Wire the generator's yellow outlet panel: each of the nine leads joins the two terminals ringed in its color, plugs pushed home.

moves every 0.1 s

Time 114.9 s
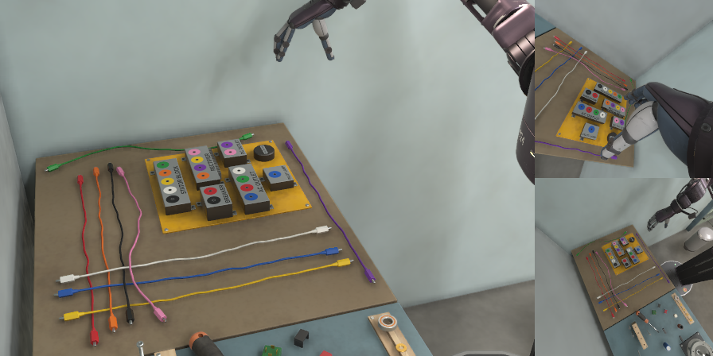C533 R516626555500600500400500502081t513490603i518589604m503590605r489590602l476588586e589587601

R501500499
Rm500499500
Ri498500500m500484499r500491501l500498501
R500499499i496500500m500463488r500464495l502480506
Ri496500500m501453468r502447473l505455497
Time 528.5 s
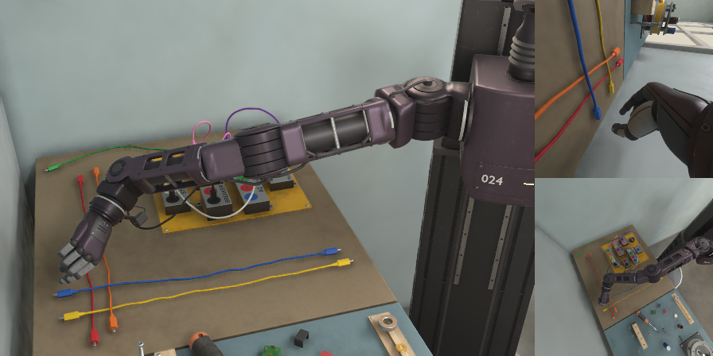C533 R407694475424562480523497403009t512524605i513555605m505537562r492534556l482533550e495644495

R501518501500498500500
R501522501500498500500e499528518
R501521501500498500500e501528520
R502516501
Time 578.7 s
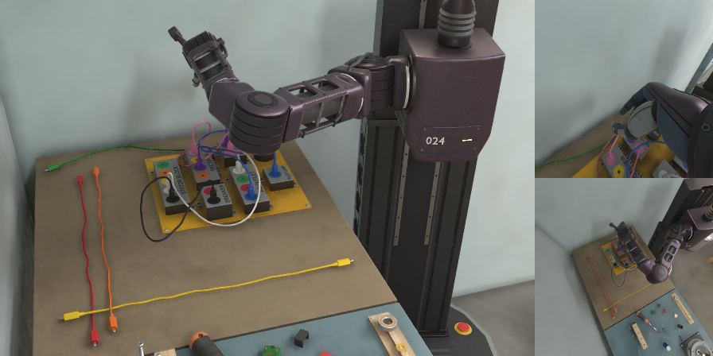C533 R462654588455578543569500572009t513524604i513555605m506537562r492533555l482533550e494628490

hold
hold
hold
hold
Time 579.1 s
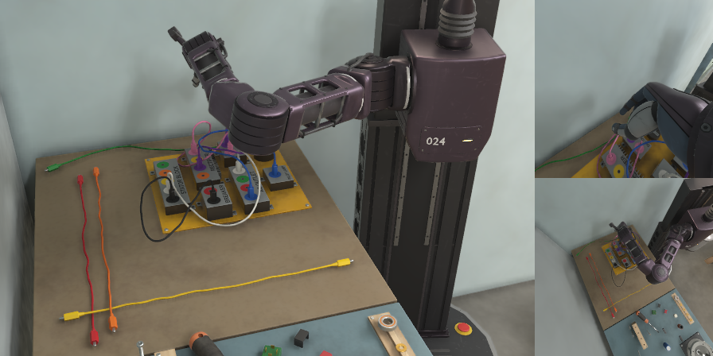C533 R462654588455578543569500572009t513524604i513555605m506537562r492533555l482533550e494628490

R500500500499498499500
R498500500498496498500
R494501500497492497500
R491501499496489495500
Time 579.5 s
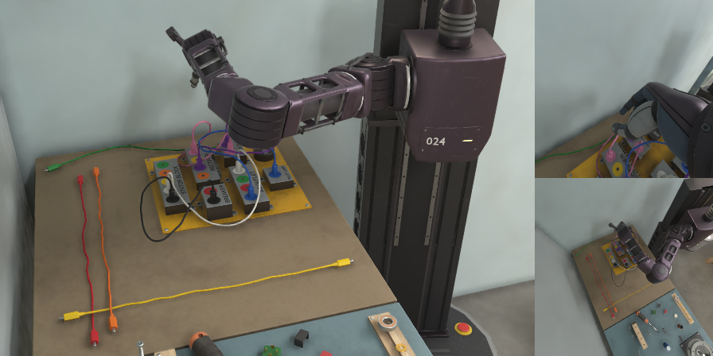C533 R460654588454581538564500577009t513524604i513555605m506537562r492533555l482533550e494626491

R489502498495485493500
R487502498494483491500
R485502498494482491500
R485503498495482490500
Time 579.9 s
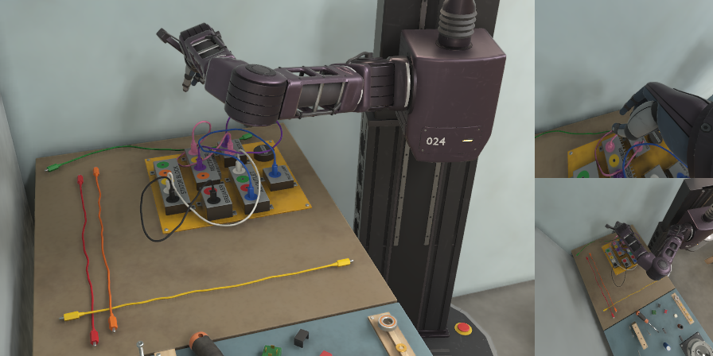C533 R455655587457587523548500588009t513524604i513555605m506537562r492533555l482533550e493617494

R485503498496482490500e497477514
R485503498496482490500
R485502498497481490500
R485502498497482490500
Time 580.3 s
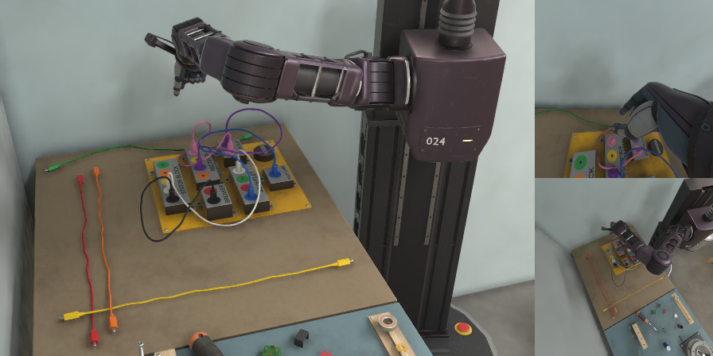C533 R448657586467594508522500598009t513524604i513555605m506537562r492533555l482533550e492609500

R485503497498482489500
R484503497499482489500
R484503497500482489500
R484503497501482489500
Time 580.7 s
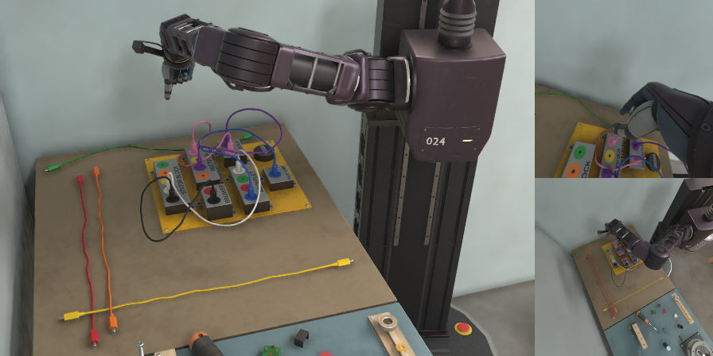C533 R442659584481598500498500600009t513524604i513555605m506537562r492533555l482533550e490605505

R485503496501482489500
R485503496501482490500
R485503496502482490500e495495512
R484503496503482490500e495497511
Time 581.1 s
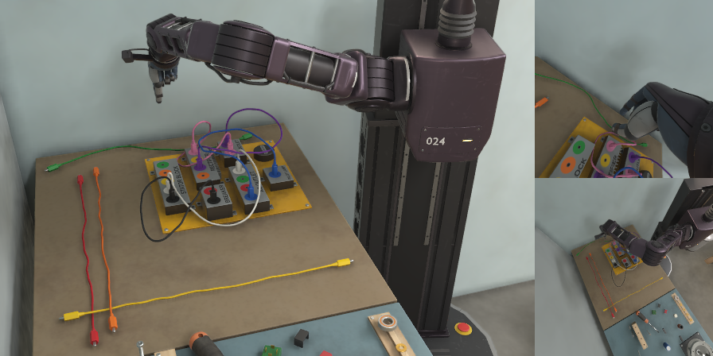C533 R437660583496600499474499597009t513524604i513555605m506537562r492533555l482533550e488604509

R484503496504482490500e495499510
R485503496505482490500
R485503496505482490500
R485503495505482491500
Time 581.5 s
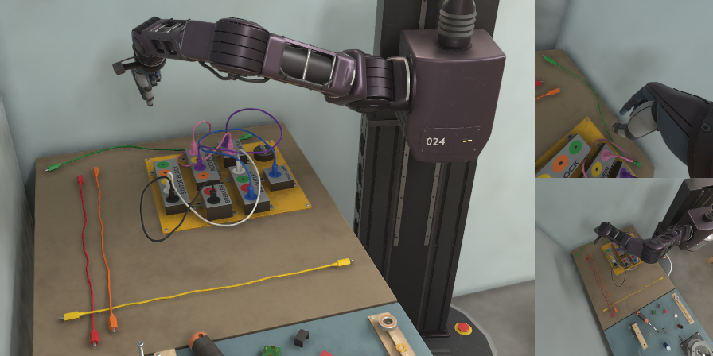C533 R431661582509599506452499587009t513524604i513555605m506537562r492533555l482533550e486604512

R485504495506482491500
R485504495507482491500
R485504495508482492500
R485503495508482493500
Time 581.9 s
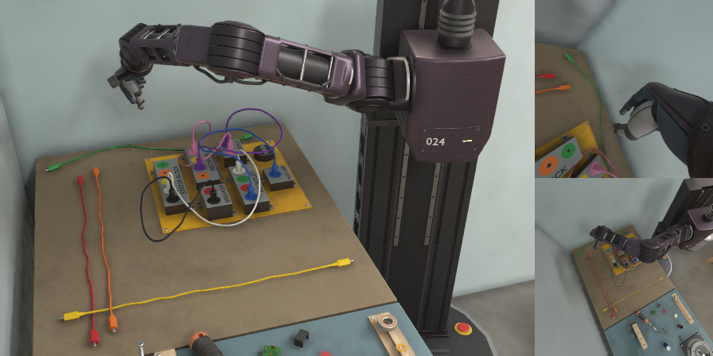C533 R425663580517597517434498575009t513524604i513555605m506537562r492533555l482533550e484606513

R485504495508481493500
R486504494508481493500
R486504494509482494500
R486504494510482494500
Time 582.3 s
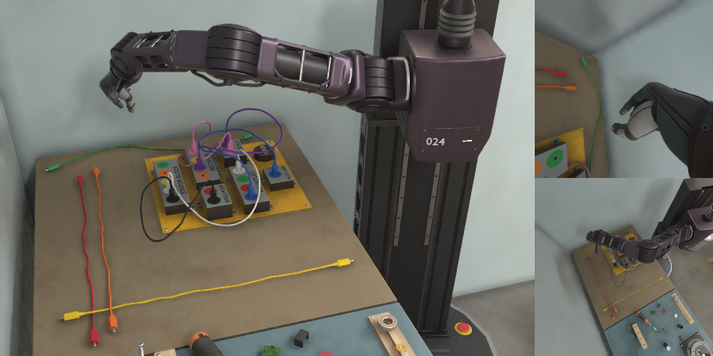C533 R419664579520592533417498556009t513524604i513555605m506537562r492533555l482533550e483607514

R486506495510482495500
R486509495510482496500e496511498
R486515495510482496500e495515497
R486520494511482497500
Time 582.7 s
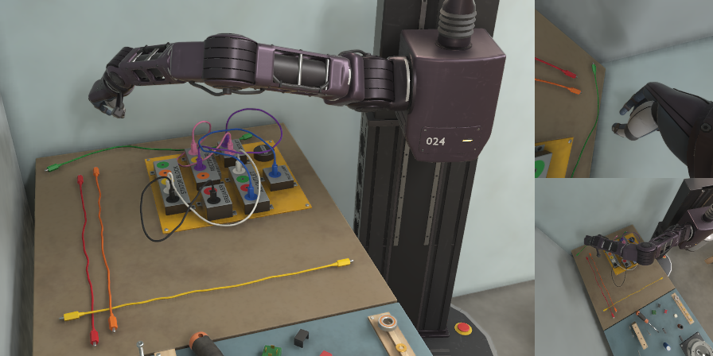C533 R413668578516585549406498535009t513524604i513555605m506537562r492533555l482533550e482611513

R486524494511482498500
R487527495511482498500
R487528495511482499500
R486528495511482499500
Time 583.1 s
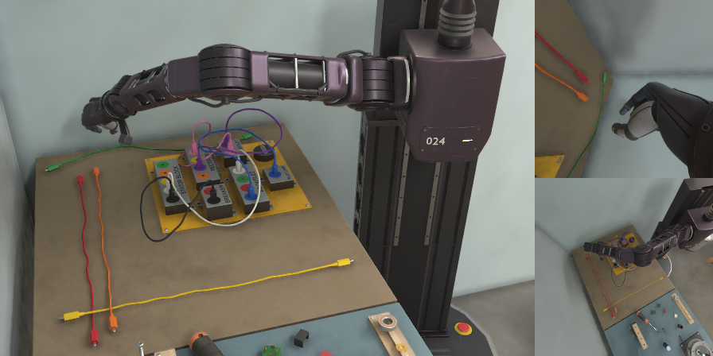C533 R406679576503575566400497508009t513524604i513555605m506537562r492533555l482533550e480616514

R486528495511482500500
R487528495510482501500
R488526496509483502500e491512515
R490523497508486502500e491511516
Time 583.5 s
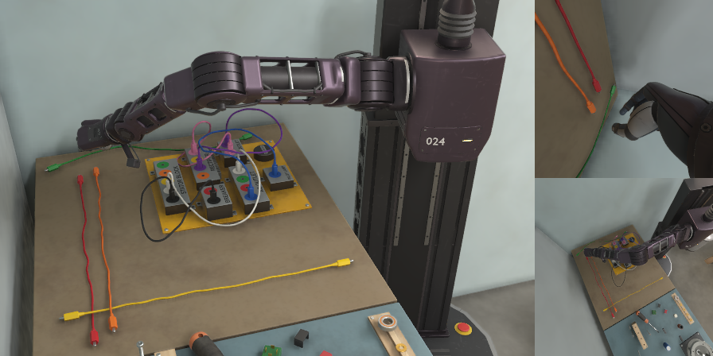C533 R400689575486566574401497485009t513524604i513555605m506537562r492533555l482533550e477621517

R493516498507490501500
R496509498504493501500
hold
R501501499
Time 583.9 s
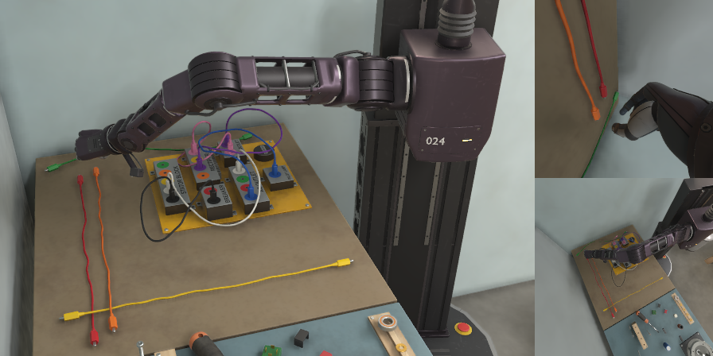C533 R398693574480561576403497476009t513524604i513555605m506537562r492533555l482533550e475623521

hold
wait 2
R502504501
R502510501
R502518501
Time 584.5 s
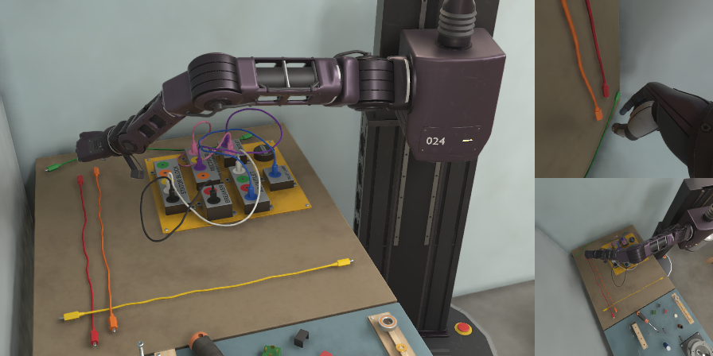C533 R399695574480562576403497476009t513524604i513555605m506537562r492533555l482533550e475624521

R502523501
R502522501
R502517501
R502510500
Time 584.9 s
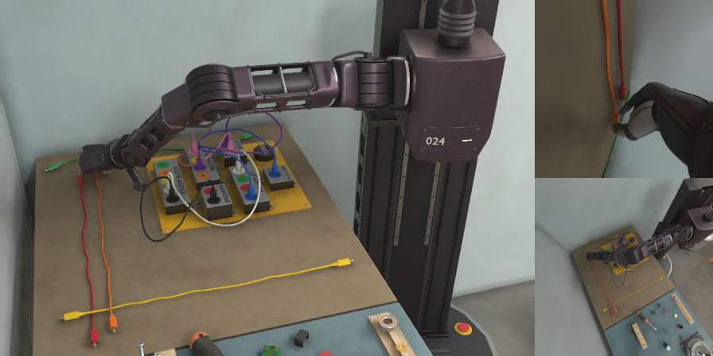C533 R399703575480562576403497477009t513524604i513555605m506537562r492533555l482533550e473630523

R502505500
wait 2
R501500500
hold
Rt502499500
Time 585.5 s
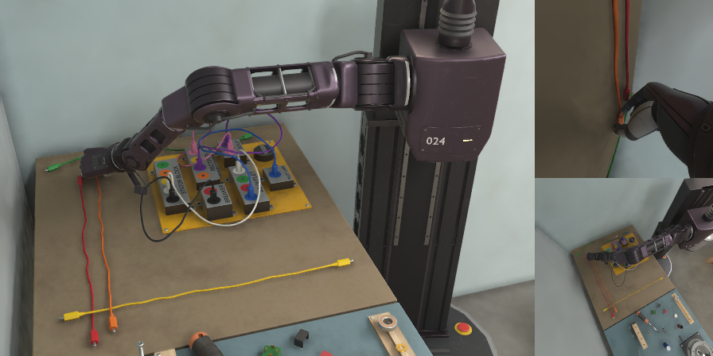C533 R399705575480562576403497476009t511525604i513555605m506537562r492533555l482533550e473631523

R501500500t502504500i501495500
R501501500
Ri501495500
R501502500t501505500i501493500
